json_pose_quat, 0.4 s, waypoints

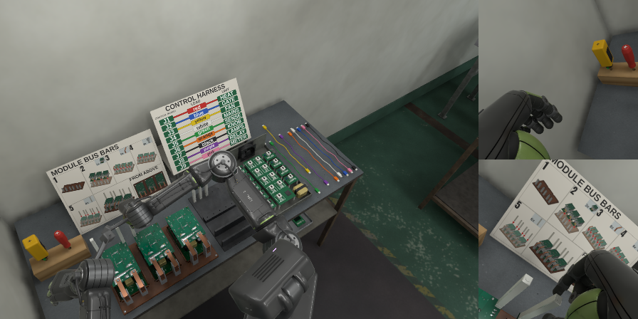R 579 -222 211, 4 -1 -100, 78 -63 4, 12, tips 15 28 125, 15 66 125, 6 44 73, -10 40 66, -21 39 59. L 539 79 381, 0 0 -100, -99 -14 0, 65, tips 15 -6 124, 21 -87 125, 4 -87 125, -13 -87 122, -28 -90 109. Base. Camera 92 278 1339, 13 -62 -78, -96 -27 5
{"right": {"position": [0.579, -0.222, 0.211], "rotation": [0.016, 0.902, 0.431, 0.016], "gripper": 0.012, "thumb": [0.015, 0.028, 0.125], "index": [0.015, 0.066, 0.125], "middle": [0.006, 0.044, 0.073], "ring": [-0.010, 0.040, 0.066], "little": [-0.021, 0.039, 0.059]}, "left": {"position": [0.539, 0.079, 0.381], "rotation": [0.000, 0.755, -0.656, -0.001], "gripper": 0.065, "thumb": [0.015, -0.006, 0.124], "index": [0.021, -0.087, 0.125], "middle": [0.004, -0.087, 0.125], "ring": [-0.013, -0.087, 0.122], "little": [-0.028, -0.090, 0.109]}, "base": [0.000, 0.000, 0.000]}

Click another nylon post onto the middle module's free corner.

{"right": {"position": [0.575, -0.228, 0.236], "thumb": [0.015, 0.027, 0.125], "index": [0.015, 0.066, 0.126]}, "left": {"gripper": 0.066, "little": [-0.027, -0.089, 0.109]}}
